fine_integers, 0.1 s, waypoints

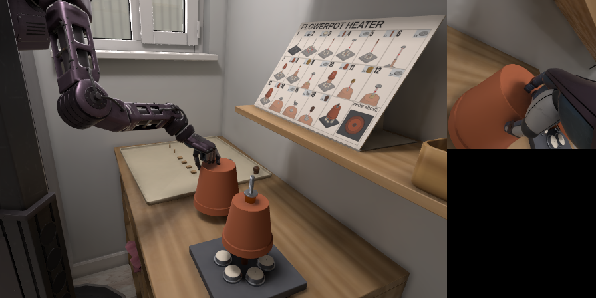R 136 -513 942, -1 -16 -99, -9 -98 16, 28, tips 12 12 105, 13 68 105, 5 37 54, -8 34 49, -18 33 44. Base. Camera -659 -603 1319, 93 5 -37, 7 -100 5
13629,-51322,94186,29766,-1434,-109,2780,1240,1216,10464,1347,6815,10529,548,3697,5379,-825,3367,4896,-1777,3291,4421,0,0,0

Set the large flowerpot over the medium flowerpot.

9703,-52979,102441,29622,-1575,-120,1284,1456,3563,9953,1473,4874,10219,548,3796,5240,-827,3471,4720,-1779,3394,4343,-1,2,-4
